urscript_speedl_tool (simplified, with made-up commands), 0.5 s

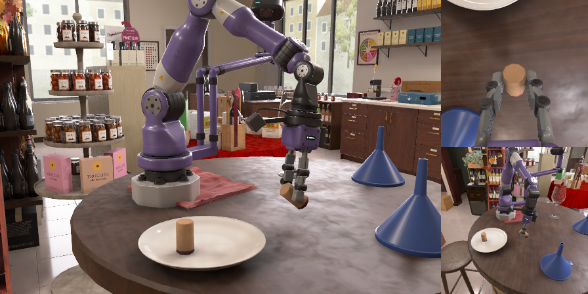R 127 213 702, -13 99 -10, -37 5 93, 27. Camera 281, 0 19 98, 100 0 0

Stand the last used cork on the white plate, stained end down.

speedl(in_tool([0.155, -0.026, 0.024, 0.03, 0.73, -0.11]), a=5)
rq_move(255)
